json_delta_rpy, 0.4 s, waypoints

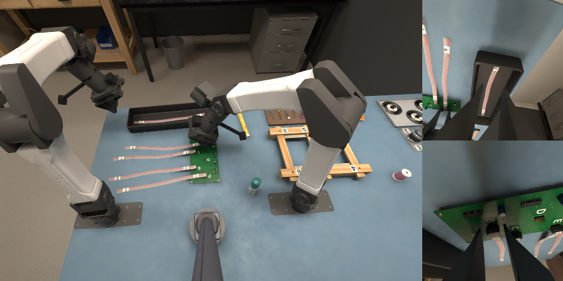R 290 -6 23, -1 50 -87, -100 -1 0, 30. L 397 306 118, 6 -36 -93, 100 7 3, 27. Camera -91 -5 632, 54 -4 -84, -7 -100 0

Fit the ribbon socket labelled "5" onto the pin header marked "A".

{"right": {"position": {"x": -0.6, "y": 0.2, "z": 0.4}, "rotation": {"roll": -0.3, "pitch": -0.1, "yaw": 0.2}, "grip": 0.09}, "left": {"position": {"x": 0.0, "y": 0.0, "z": -0.1}, "rotation": {"roll": 0.0, "pitch": 0.1, "yaw": 0.0}}}
